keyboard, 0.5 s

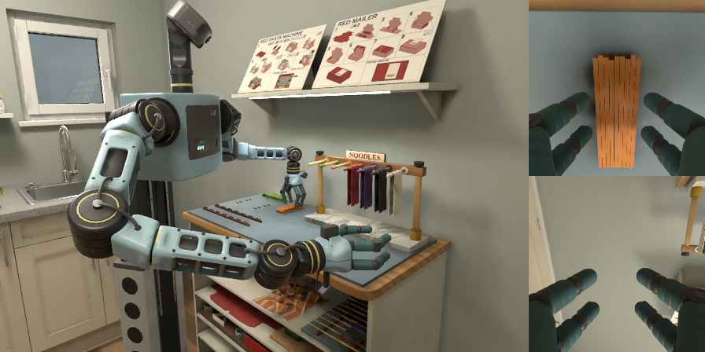R 214 275 659, 92 0 40, -40 0 92, 36, tips 18 -26 131, 19 26 131, -19 26 131, -19 -26 131. L 124 440 1555, 0 100 0, 66 0 -75, 49, tips 19 33 131, 19 -32 131, -19 -32 131, -19 33 131. Base. Camera 1368, 0 20 98, 100 2 0

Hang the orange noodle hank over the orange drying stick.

L> d1 f16 w1 x11 thumb 0 -7 0 index 0 5 -1 middle 0 5 -1 ring 0 -5 -1
